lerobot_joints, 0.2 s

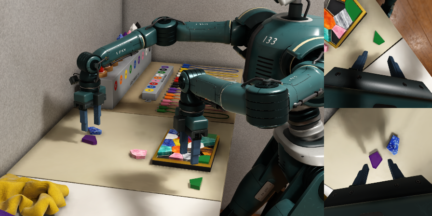R joints 89 21 -107 52 -79 76 -109, 607 -191 59, -1 0 -100, -66 -76 0, 55. L joints 92 48 -99 125 -93 83 89, 360 160 105, 0 0 -100, -21 98 0, 58. Torso joints 391. Base. Camera 673 1391 715, -18 -92 -35, -98 18 3
{"right_j1.pos": 89.5, "right_j2.pos": 20.8, "right_j3.pos": -107.4, "right_j4.pos": 52.1, "right_j5.pos": -78.8, "right_j6.pos": 76.3, "right_j7.pos": -109.0, "right_grip.pos": 50, "left_j1.pos": 92.0, "left_j2.pos": 47.9, "left_j3.pos": -99.1, "left_j4.pos": 124.8, "left_j5.pos": -93.4, "left_j6.pos": 82.9, "left_j7.pos": 89.2, "left_grip.pos": 53, "t1.pos": 390.8, "forward.pos": 0.0, "left.pos": 0.0, "turn_left.pos": 0.0}

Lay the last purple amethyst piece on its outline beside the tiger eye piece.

{"right_j1.pos": 89.4, "right_j2.pos": 20.8, "right_j3.pos": -107.4, "right_j4.pos": 52.1, "right_j5.pos": -78.8, "right_j6.pos": 76.2, "right_j7.pos": -109.1, "right_grip.pos": 50, "left_j1.pos": 92.0, "left_j2.pos": 47.8, "left_j3.pos": -99.1, "left_j4.pos": 124.7, "left_j5.pos": -93.4, "left_j6.pos": 82.9, "left_j7.pos": 89.2, "left_grip.pos": 53, "t1.pos": 390.8, "forward.pos": -0.1, "left.pos": -0.2, "turn_left.pos": 0.2}
